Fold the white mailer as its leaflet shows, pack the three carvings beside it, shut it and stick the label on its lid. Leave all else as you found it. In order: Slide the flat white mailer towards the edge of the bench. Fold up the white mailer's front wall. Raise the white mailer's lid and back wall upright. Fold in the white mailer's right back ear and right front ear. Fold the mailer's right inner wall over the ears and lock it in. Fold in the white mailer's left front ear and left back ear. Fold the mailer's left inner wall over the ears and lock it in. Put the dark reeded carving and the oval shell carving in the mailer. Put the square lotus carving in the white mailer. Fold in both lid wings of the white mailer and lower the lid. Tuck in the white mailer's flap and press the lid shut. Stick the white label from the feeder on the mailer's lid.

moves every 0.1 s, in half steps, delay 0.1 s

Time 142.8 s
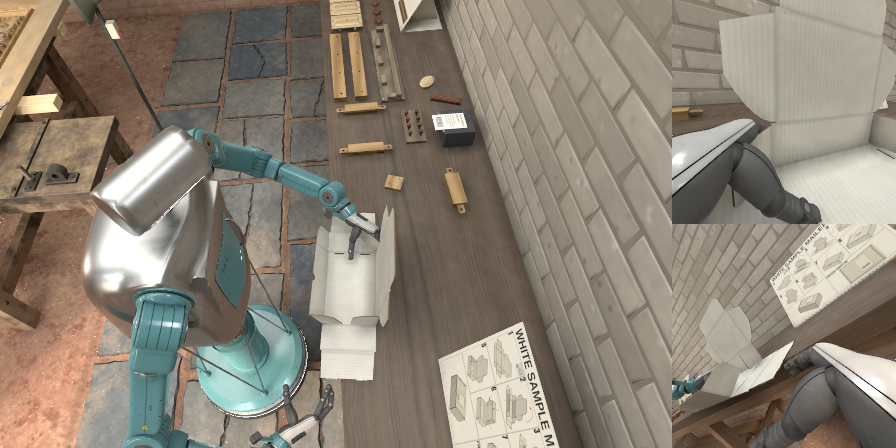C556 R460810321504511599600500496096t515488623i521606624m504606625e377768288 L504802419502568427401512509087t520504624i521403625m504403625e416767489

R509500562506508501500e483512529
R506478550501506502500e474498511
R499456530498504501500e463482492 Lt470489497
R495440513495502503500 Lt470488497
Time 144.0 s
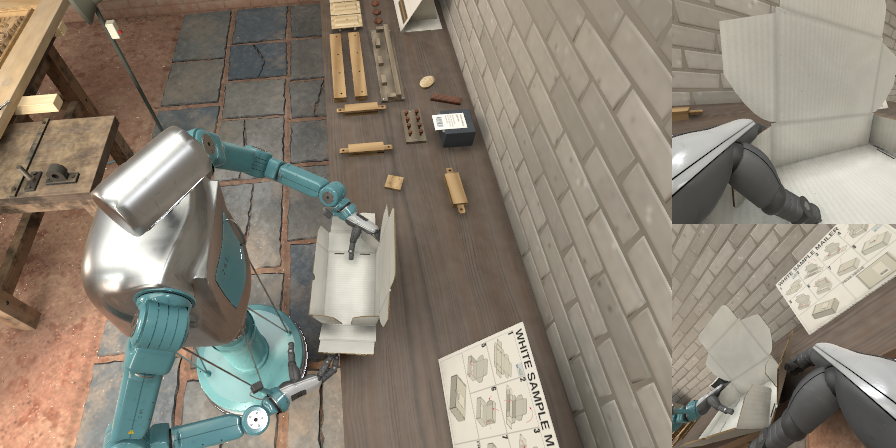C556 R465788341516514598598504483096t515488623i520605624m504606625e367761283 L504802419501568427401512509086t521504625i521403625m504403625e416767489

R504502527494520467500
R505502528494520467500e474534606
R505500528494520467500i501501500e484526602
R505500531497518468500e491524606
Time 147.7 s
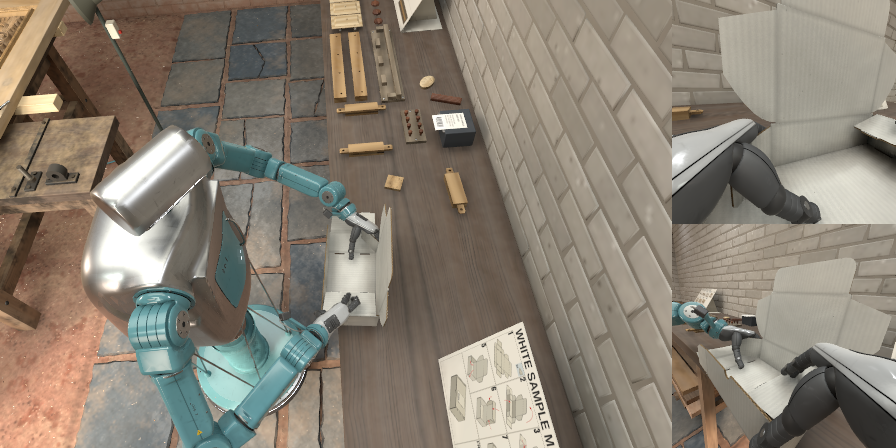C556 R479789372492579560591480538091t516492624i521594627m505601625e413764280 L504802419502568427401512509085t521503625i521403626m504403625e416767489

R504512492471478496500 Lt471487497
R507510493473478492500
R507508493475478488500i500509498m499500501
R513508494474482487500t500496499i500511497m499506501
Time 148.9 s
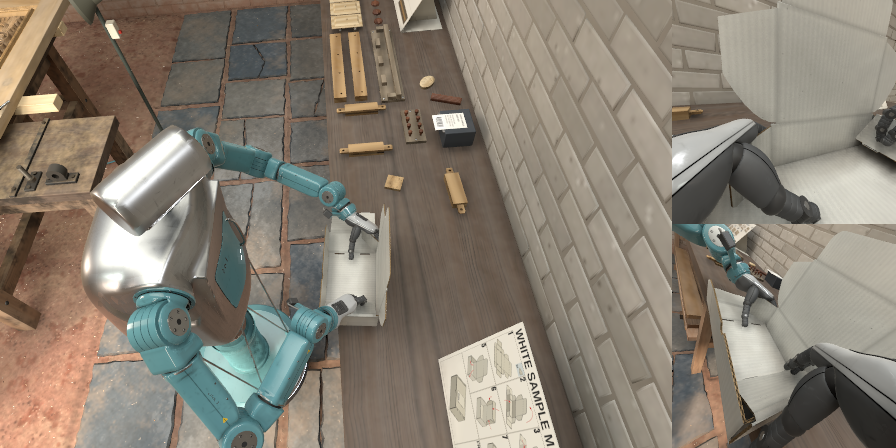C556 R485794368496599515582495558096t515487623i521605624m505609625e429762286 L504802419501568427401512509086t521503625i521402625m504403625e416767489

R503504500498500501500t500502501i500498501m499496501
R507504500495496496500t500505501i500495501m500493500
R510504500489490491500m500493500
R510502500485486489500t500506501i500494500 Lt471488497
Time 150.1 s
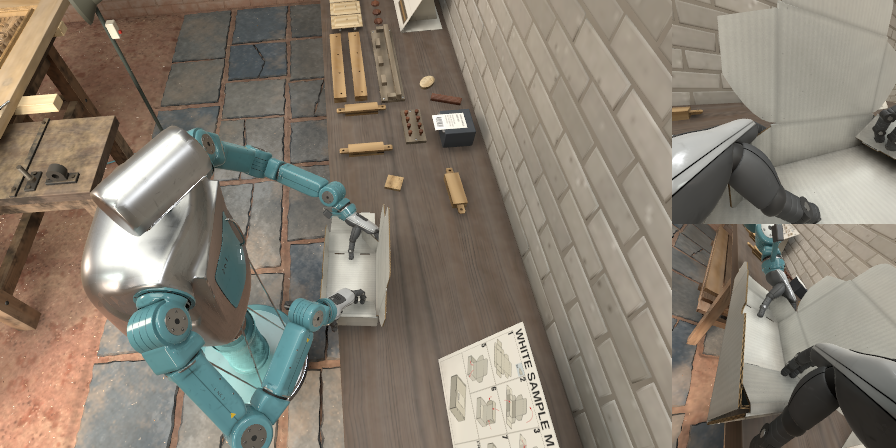C556 R488795368518598493564494576089t515492624i521590625m504601626e434761288 L504802419502568427401512509086t520503624i521403625m504403625e416767489

R507508503488482486500t500509501i500497500
R507508503489480484500t500506501i500497500
R506508501490478485500t500503500
R507508500492476486500t500502500i500497500m500498500 Lt470489497
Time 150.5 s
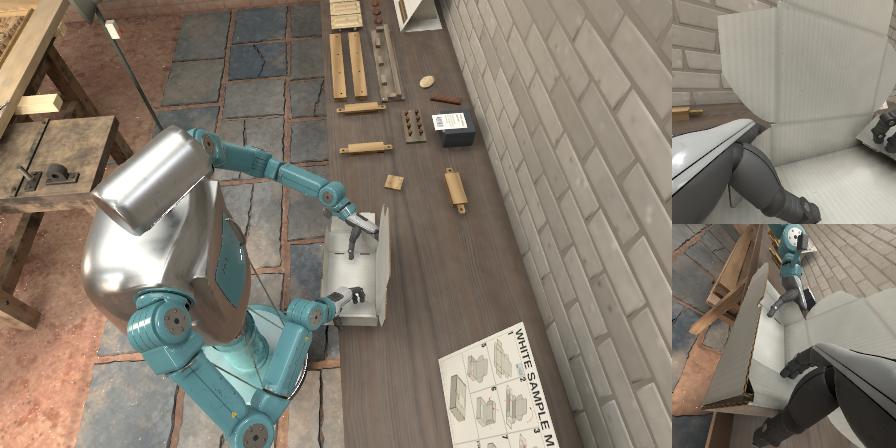C556 R489795368530595488552494585077t515500626i521587625m504599625e435760288 L504802419502568427401512509086t520504624i521403625m504403625e416767489

R507508500492476486500
R506508501492476486500t500502500m500498500
R506508501492476486500t500502500i500498500m500498500 Lt471488497
R506508501494476487500i500498500m500498500
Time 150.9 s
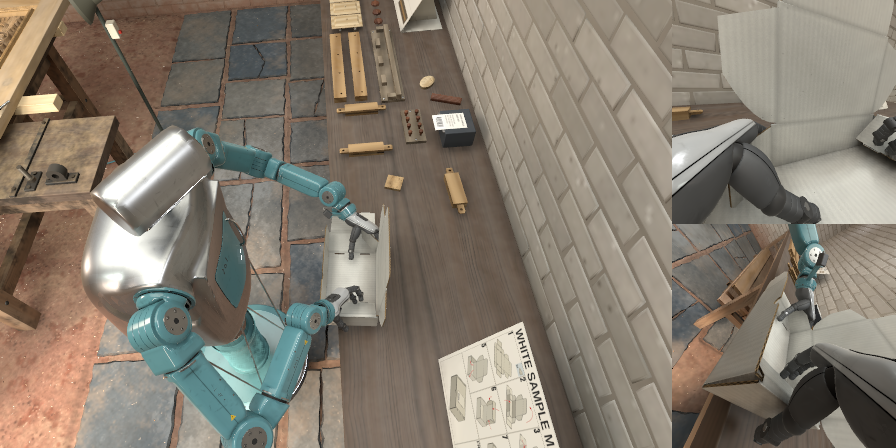C556 R490796368542590489536494593073t515503626i520585625m504597625e435758285 L504802419502568427401512509086t520503624i521403625m504403625e416767489

R507508500493478490500i501497500m500498500
R507508500493482490500t500501499i501497500
R507508500494482492500m500498500
R507508500493482493500t500502500i500498500
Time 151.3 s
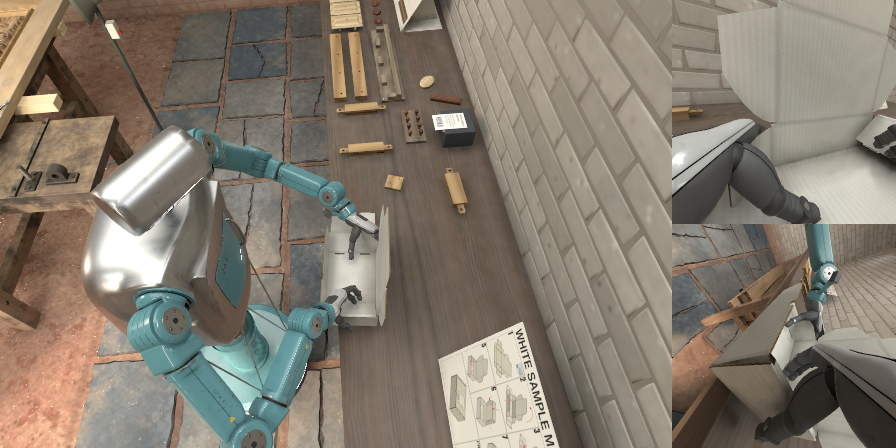C556 R491797369552585493520496598070t515504626i521583625m504595625e435755283 L504802419502568427401512509085t521503624i521403625m504403625e416767489

R507508500493482493500t500503500i500496500m500497500
R506506501497488495500t500503500i500496500m500497500
R504506499499494498500
Rt500503500i500496500m500497500
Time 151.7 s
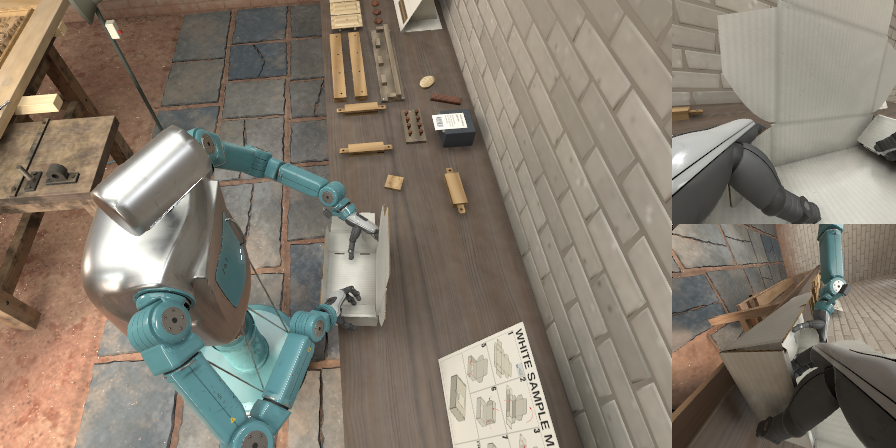C556 R492797369557582496508499600064t515507625i521581625m505592625e436753281 L504802419502568427401512509085t521503624i521403625m504403625e416767489

Rm500497500
Rt500503500i500496500m500497500
R504502502i501496500m500497500
R503502505t500503500i501495500
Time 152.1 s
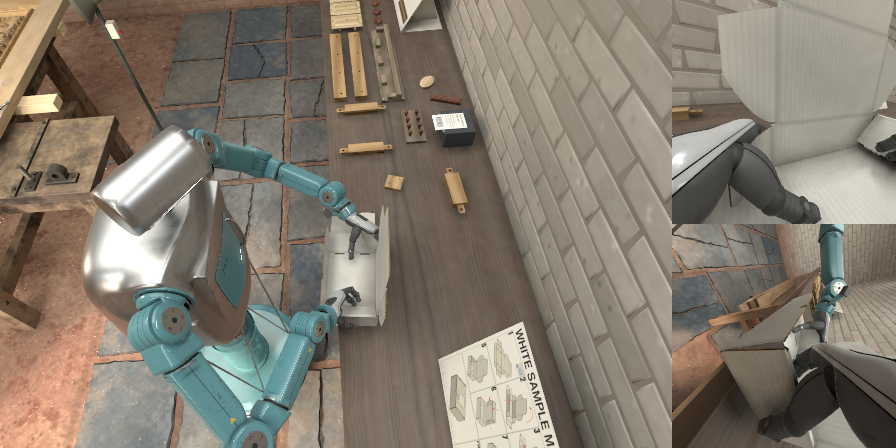C556 R492798369557582496507499600059t515510625i520579625m505589625e436753281 L504802419502568427401512509085t521503624i521403625m504403625e416767489

R503502508t500503499m500497499
R502502510t500504499i500495499m500497499
R503504508t500504499i500494499m500496500
Rt500507499m500496500 Lt471488497
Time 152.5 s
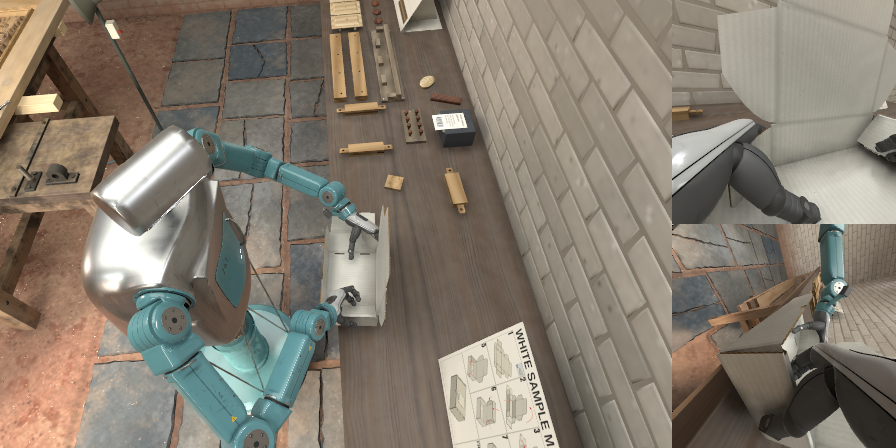C556 R492798370557582496508500600053t515512625i521575625m505585625e437754282 L504802419502568427401512509085t521503624i521403625m504403625e416767489

R503504500498500501500t501509499i500495500
R503506498t501511499i500495500m500497500
R503506498t501512499i500493499m500496500 Lt471487497
R503506498t501513499i500492499m500496500
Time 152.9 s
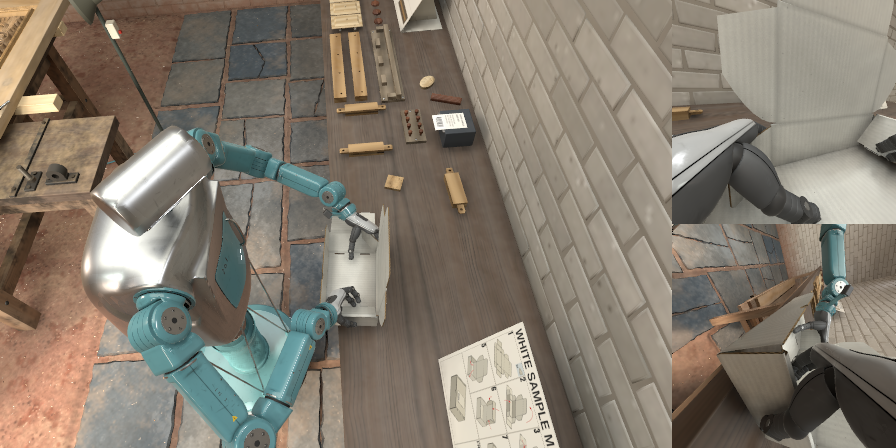C556 R492798370557582495508500600048t515513624i521572625m505581625e437754283 L504802419501568427401512509085t521503624i521403625m504403625e416767489

R503508498498500501500t502514499i500491499m500496500
R503508498t502515498i500491498m500496499
R503508498t503515498i500491498m500496499
R503508498500500500500t503516497i500491498m500495499
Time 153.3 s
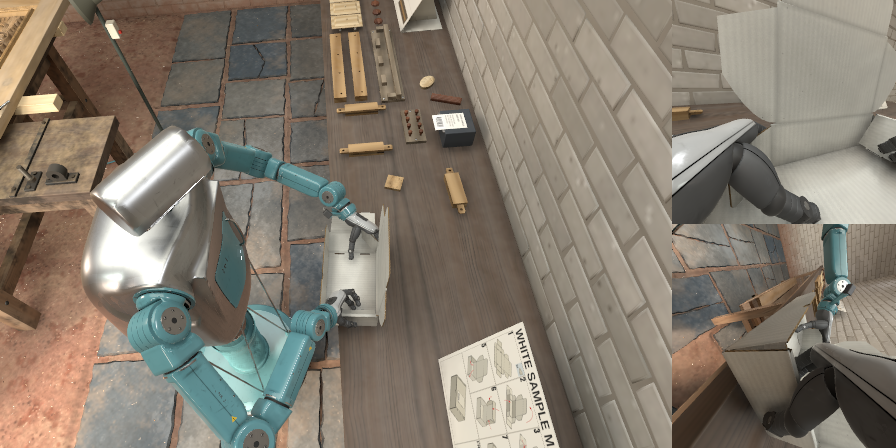C556 R492799369557582494508501600038t514518624i521567625m505576625e437753282 L504802419501568427401512509085t520503624i521403625m504403625e416767489

R502508499t504516497i500491498
R503508500498498501500t504517497i499491498m500496500
R503508500t504517497i499491498m500496500
R503508500t504518496i499492498m500496500
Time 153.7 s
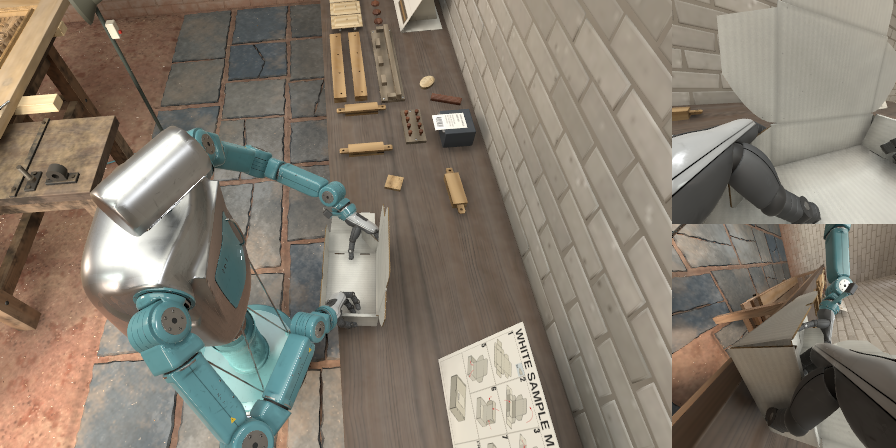C556 R492799368557582493508503600027t514524623i521561624m505571624e437753282 L504802419501568427401512509085t520503624i521403625m504403625e416767489

R503508500500500500500t504519495i500491497m500496499
R503510500t505520495i500488497m500496500
R502510499t505521494i500487496m500496499
R503512498498500501500t505522494i499486495
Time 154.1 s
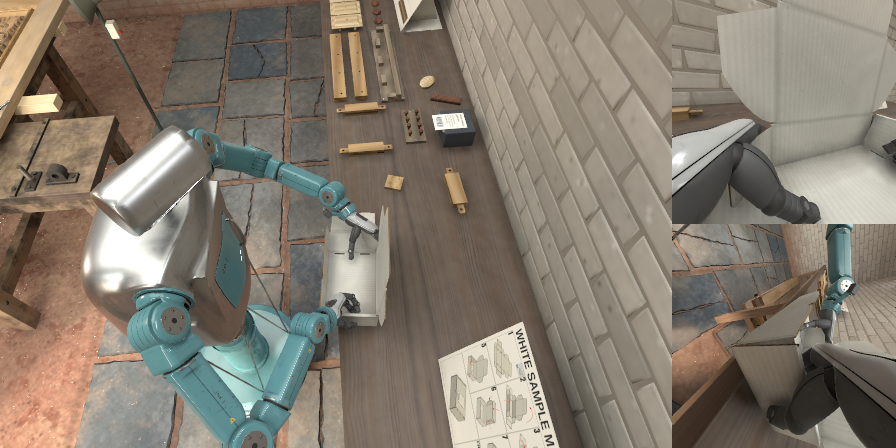C556 R492800367557582493508503600022t514526623i521560624m505566623e436753281 L504802419501568427401512509085t521503624i521403625m504403625e416767489

R502512496t505524493i499483494m500497499
R504512495m500497500
R504512495t506524493i500482494
R503512493497500502500t506525492i500481493m500498500 Lt471487498
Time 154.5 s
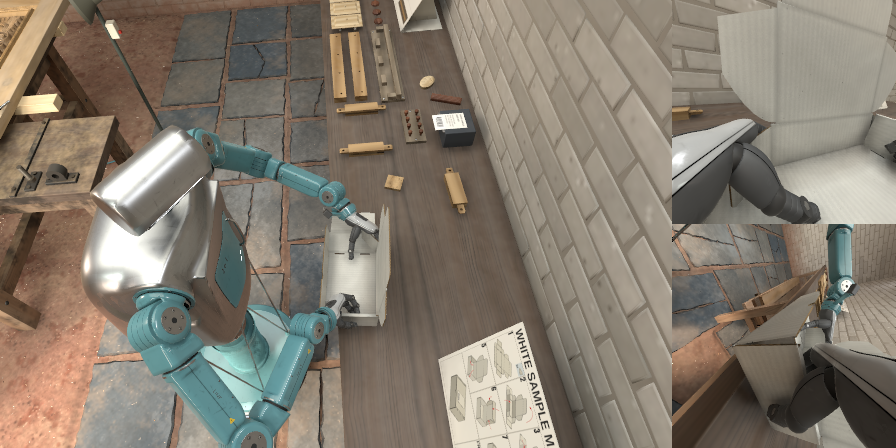C556 R492800367558581493508503600019t513528623i520561625m505562623e436753281 L504802419501568427401512509085t521503624i521403625m504403625e416767489

R503512493t506527491i499478492m500497499
R503514493
R503512493501500502500t506528490i498477491m500496499
R503506493513500501500t507527489i499479491m500496499
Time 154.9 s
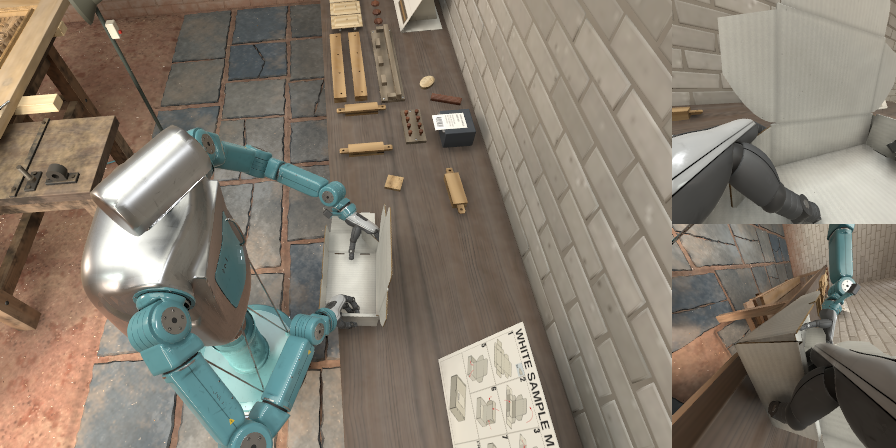C556 R492800366557581492508504600010t514532623i521556624m505559622e436752280 L504802419501568427401512509085t521503625i521403625m504403625e416767489

R502500496523500501500t507525489i499481491m500496499
R504496495526500502500t507525490i500479491m500497500 Lt470488496
R502492496524500500500t507525490i500478490m500496500
R502492496522500499500i497476489m500495499 Lt470488496
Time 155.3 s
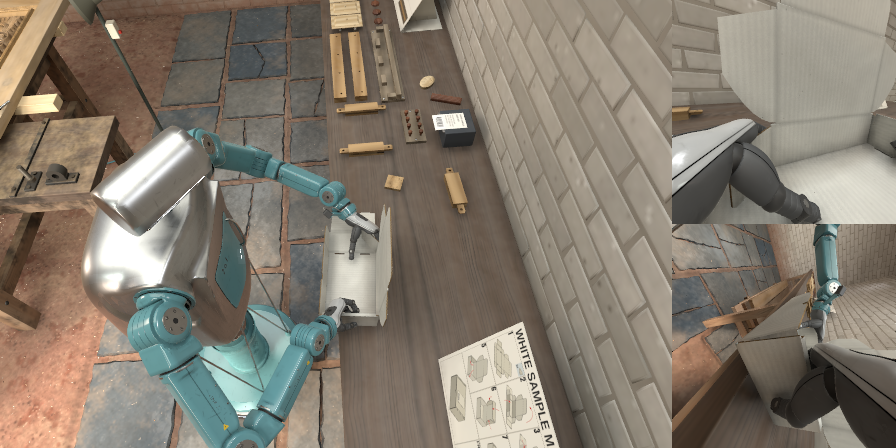C556 R492799365557582503508491599004t514536622i522554625m505557622e432751276 L504802419501568427401512509085t521503625i521403625m504403625e416767489

R502488496519500499500m500494497
R505488497514500500500t507520492i499479490m500495497 Lt470488497
R505492497510500500500t507519493i498480490 Lt470489497
Rt508522491i499478489m500493496
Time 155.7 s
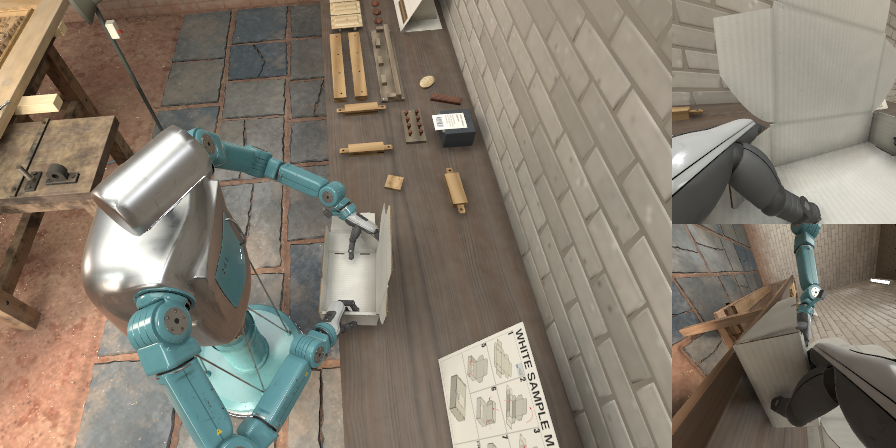C556 R492798364557581514508478597004t513537623i521554626m505558623e429750273 L504802419501568426401511509086t521503624i521403625m504403625e416767489

Rt508524490i498476488m500492496
R503496498
Rm500491496
R503498498499500498500 Lt470489496
R504500499494500499500
R504504499488500501500
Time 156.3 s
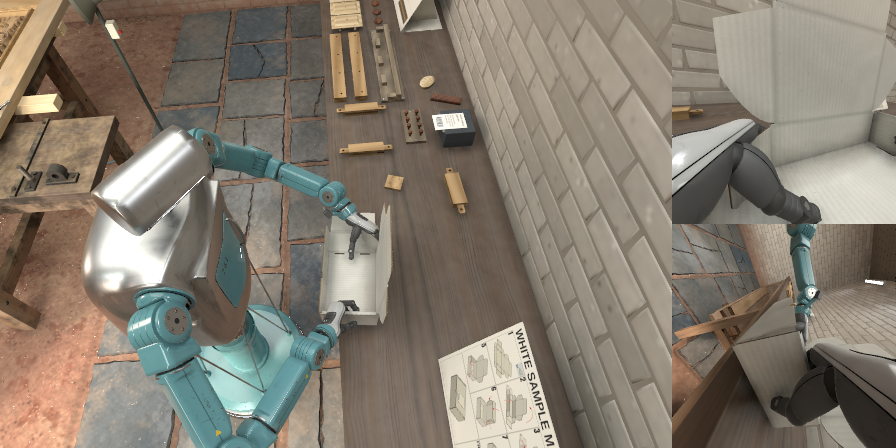C556 R492797364557580516507476597004t514537623i522554626m505558624e429749273 L504802419501568426401511508086t521504624i521403625m504403625e416767489

R503506500484500502500 Lt470490497
R503508500483500500500 Lt470489497
R503510500483500500500
R503510500483500500500 Lt471488497
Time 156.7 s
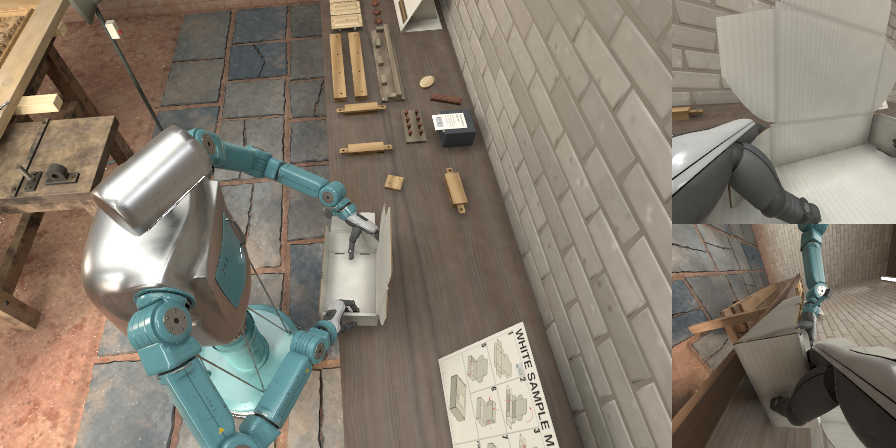C556 R492799364557582508507485599004t515537623i522554626m505557623e431750275 L504802419502568427401512509086t520504624i521403625m504403625e416767489

R503512500484500502500t508523491m500493496
R503516500484502502500 Lt471488497
R503518500482502503500t508525489i497476487 Lt471488497
R503522500481500504500
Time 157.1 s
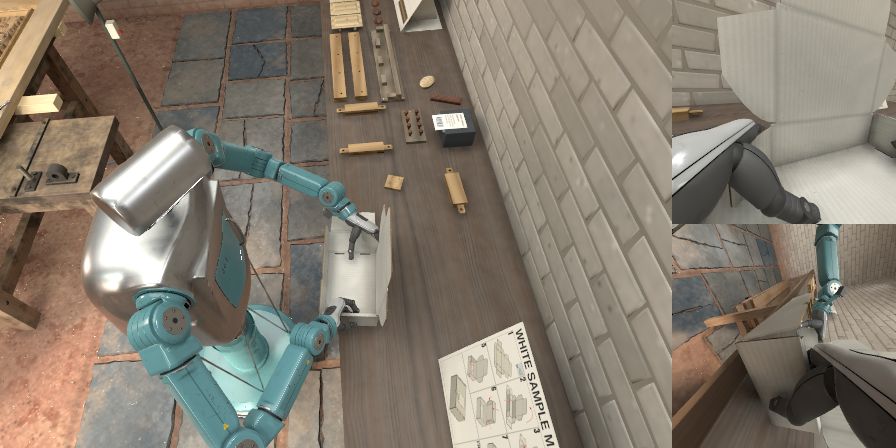C556 R492799365558582499507496600004t515536623i522553626m505555622e433751277 L504802419502568427401512509086t520503624i521403625m504403625e416767489

R503526498481500504500 Lt471487497
R503528498482500503500
R503530498483500504500t504529487i498480490m500499500
R504532495486500505500
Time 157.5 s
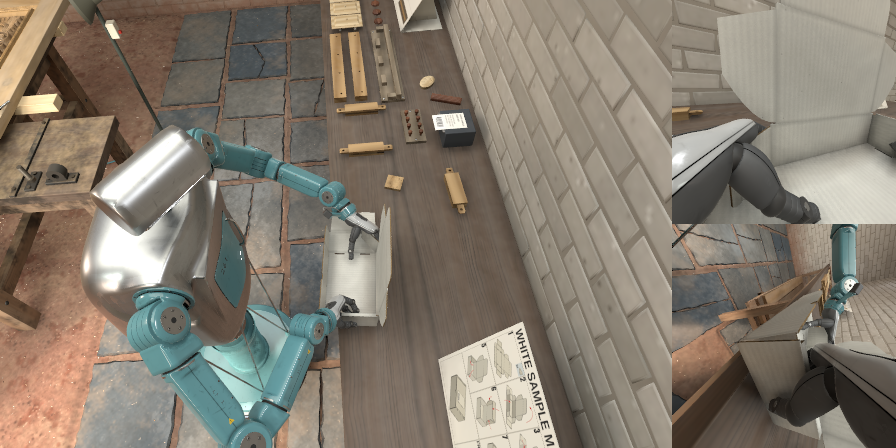C556 R492800365558581490507507599003t515534624i521552625m505553621e436752281 L504802419502568427401512509085t520503624i521403625m504403625e416767489

R504532495491500504500
Lt471487498
hold
hold
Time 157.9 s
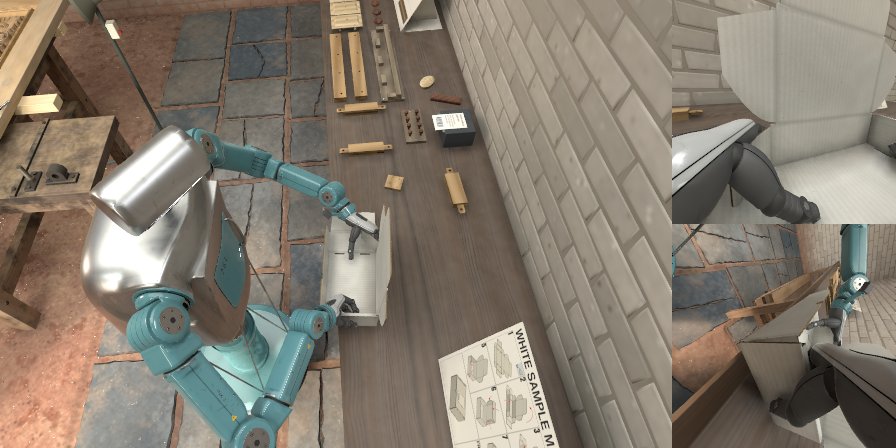C556 R492800365558580486507512599004t513534624i521552625m505554622e438753283 L504802419502568427401512509085t520502624i521403625m504403625e416767489

R504532495493500505500
R504536495
R504538495492500506500 Lt471489496
R505538494492500506500
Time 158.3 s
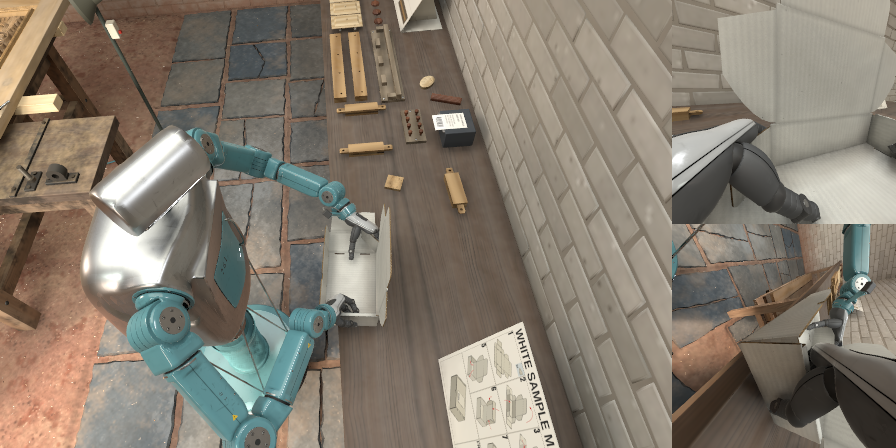C556 R492800365558580485508513599004t513534624i521552625m505553622e438753283 L504802419502568427401512509084t520502625i521403625m504403625e416767489

R505538494 Lt471490496
hold
Lt471491497i500500501
hold
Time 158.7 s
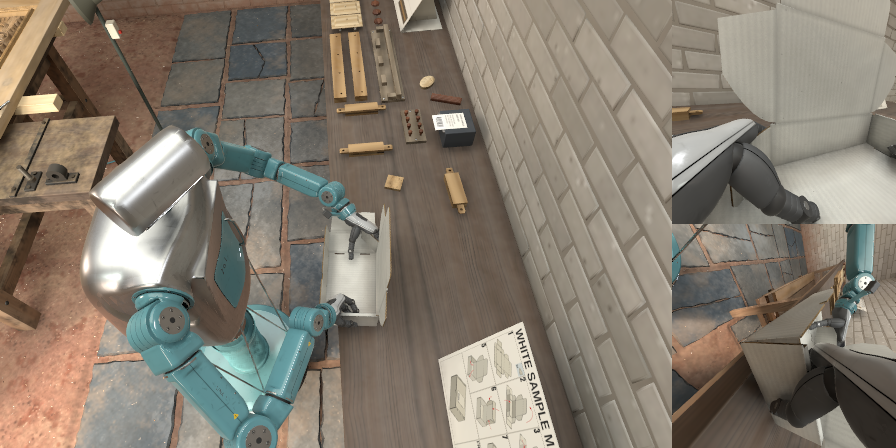C556 R492801365558580483507515599004t512534624i521552625m505553622e439753284 L504802419502568427401512509085t520502625i521403625m504403625e416767489

Rt505523491i499485493
R504528495t502508498i500495498
R504520495t500499500i500501500m500501500
R504510495i500501500m500502500 Li500502500
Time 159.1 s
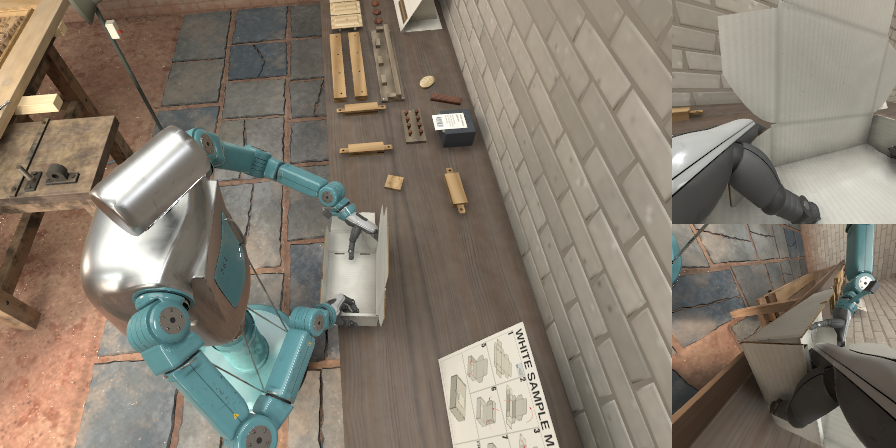C556 R492801365557580483507515599005t512533624i520552625m505553622e439753284 L504802419502568427401512509086t520503625i521402626m504403625e416767489

R503498498t501498500i500501500m500503500 Lt470491496
R504488499t501498500i500501499m500503500 Li500500499
R503480500t501494500i500506499m500506501
R503470500503506500500t501490501i500516499m500514503
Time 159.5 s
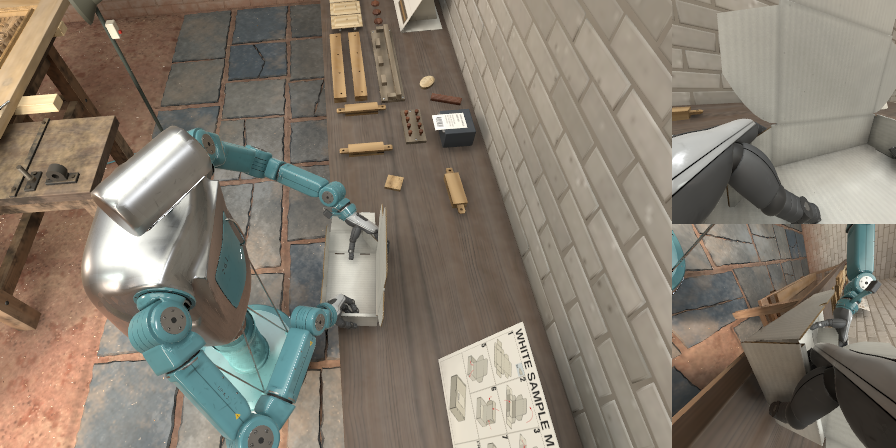C556 R492800365556581482507517598010t512531624i521556626m505556622e439753284 L504802419502568427401512508086t520504624i521404626m504403625e416767489

R503462500508510504500t502486501i500524499m500519503
R502450499516516506500t502484500i500522500m500520502 Lt471490497
R503440498523522508500t501483500i500517500m500520501 Lt471489497
R502446503524526513500t501489500i500509501m500513501
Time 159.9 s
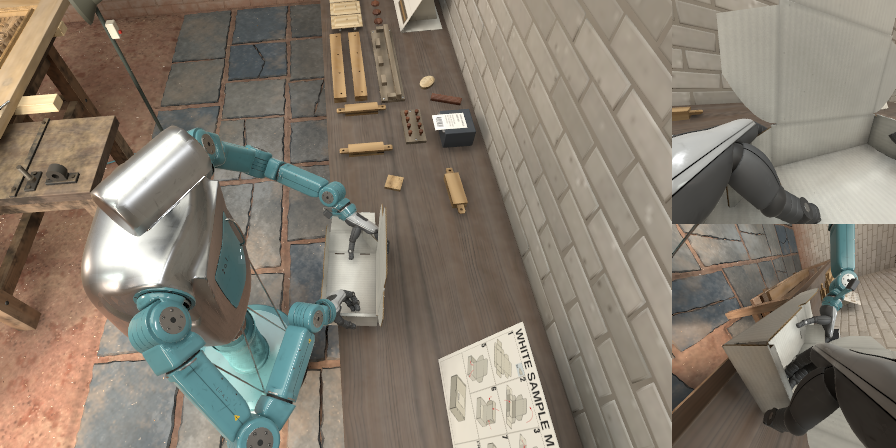C556 R492792365554583484514511598044t514517625i521578625m504575625e440751282 L504802419502568427401512508086t520504624i521403625m504403625e416767489

R505458511520526515500m500506500
R507478520517526520500
R506492525512528524500 Lt471489497
R505500528510528525500e524510537 Lt471488497
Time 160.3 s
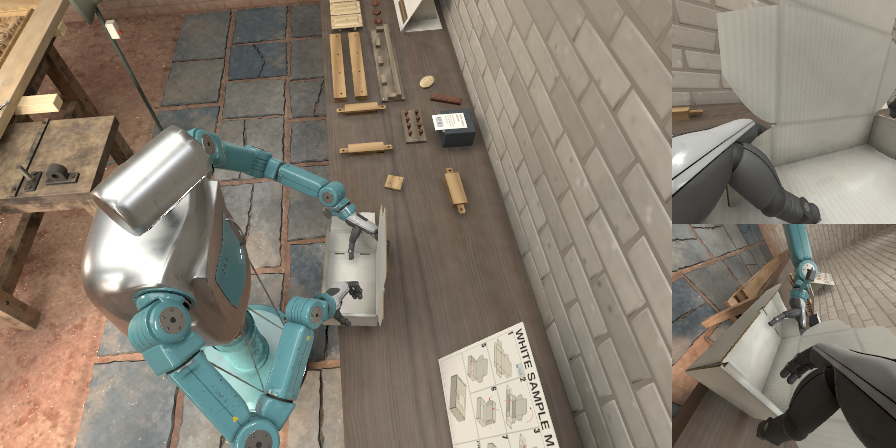C556 R491782367541590488532498595066t515506625i521587626m504587625e441751283 L504802419502568427401512509086t520503624i521403625m504403625e416767489

R505500528510528525500
R505500528512526524500
R506502530512526524500 Lt471488498
R508522526513528522500 Lt471487498
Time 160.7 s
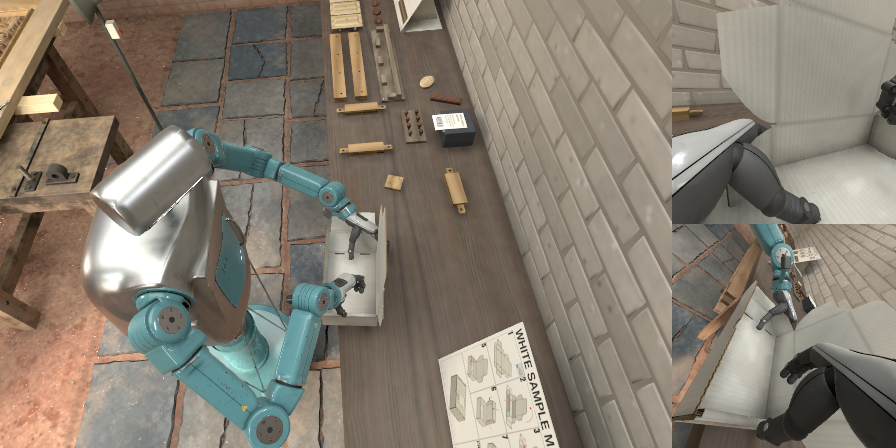C556 R491782373522597489550499586066t515506625i521587626m504587625e446753291 L504802419502568427401512509086t520503624i521403625m504403625e416767489

R509542523515528521500
R507560520515528518500
R507566517513526515500 Lt471488497
R506558513510518510500
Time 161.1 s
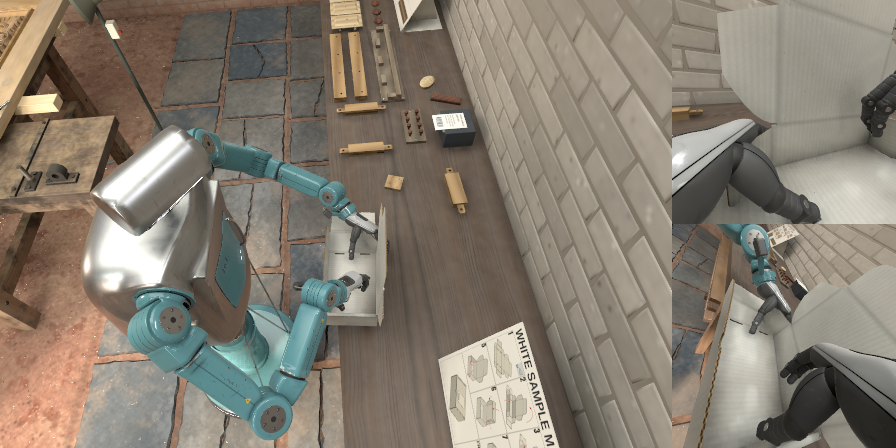C556 R491789378505600496567499574066t515506625i521587626m504587625e444759297 L504802419502568427401512509085t521503625i521403625m504403625e416767489

R505546507505508507500
R502538503501502502500 Lt470489496
R503534500
R503528500500500500500 Lt471490496
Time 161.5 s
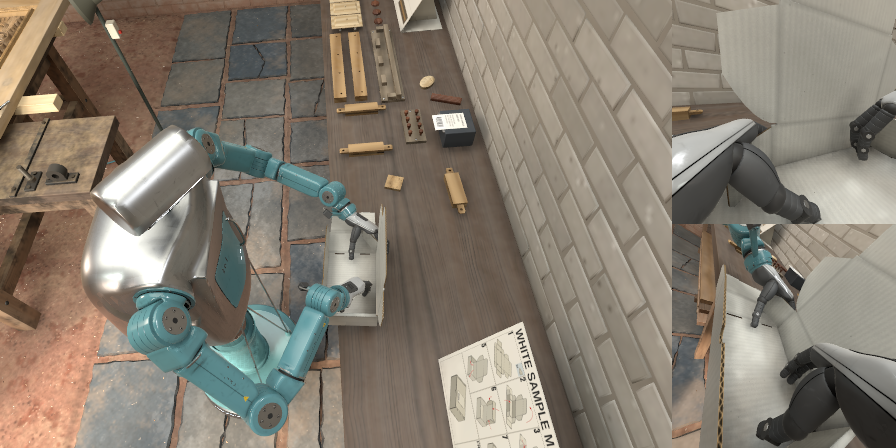C556 R491799380500600500573500568066t515506625i521587626m504587625e441763300 L504802419501568427401512509085t521503625i521403625m504403625e416767489

R503522500
R503518500
R502520499 Lt471490497
R502522499m500501501
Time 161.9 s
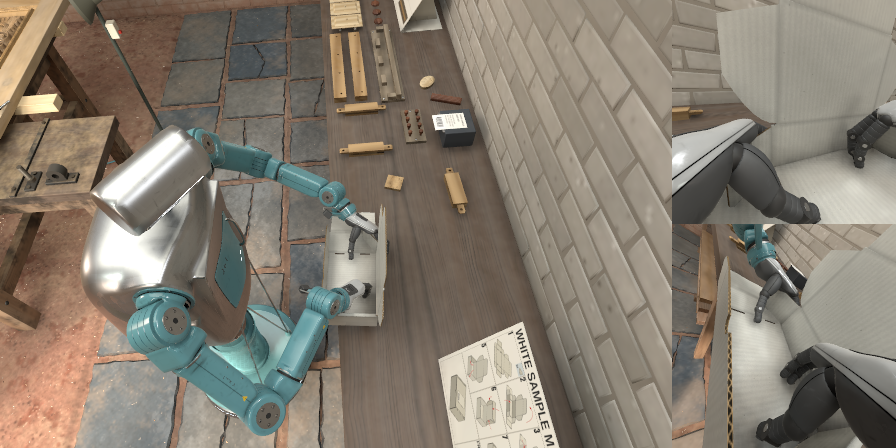C556 R491803380500600501573499568066t515505624i521587626m504587625e440764300 L504802419502568427401512509086t520503624i521403625m504403625e416767489

hold
Rt500502500i501501500 Lt471490497
Rt500503500m499503501 Lt471489497
L497534500t470490497i500498500m500499500
Rt501504501 L498524501t470495496i500495500m500493500
Rm500504501 L497514507t471497496i500494500m500491500
Rt501505501 L501504519i500495500
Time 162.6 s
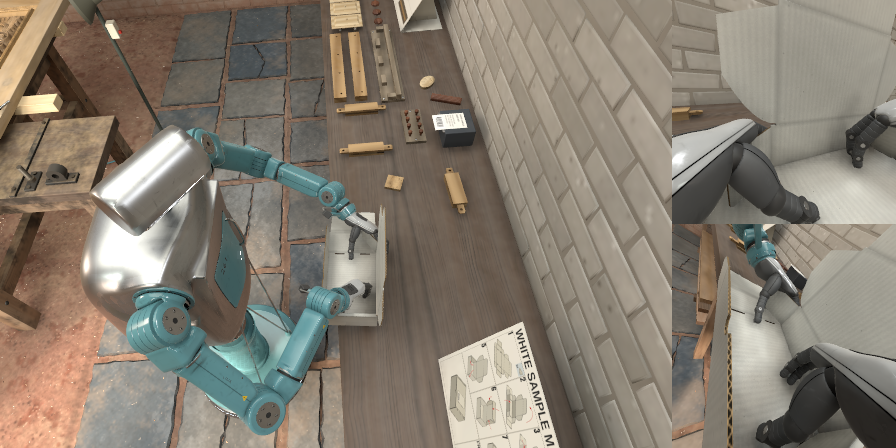C556 R492803380500600501573499568067t514504624i521587626m504586625e440764300 L504802419502568427401512509086t519502625i521400625m504401625e415767489

Rt501505500 L504498537t475498496i500496499
Rm500505501 L501498553503506498500t479500496
Rt501506500i499500500 L496500561502512503500t484502496
L489498564500518510500t489504496i500499500
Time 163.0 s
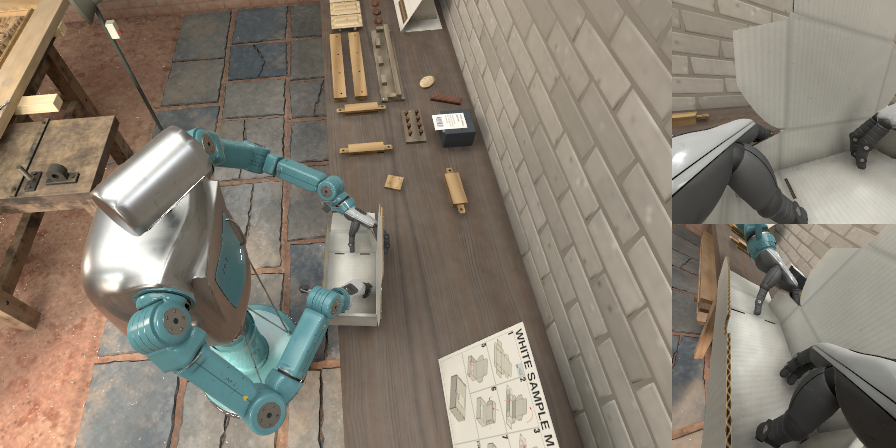C556 R492803380500600501573499568067t515504624i522588625m504586625e440764300 L503799424502569427401513510090t505499624i521394624m504394625e414765493

Rm499506501 L481494560498522514500t494505497i500501500
Rt501507500 L477490555495524513500t503504499
L482488547496522512500t515507503
Rt501508500 L491492529499514508500t518508503
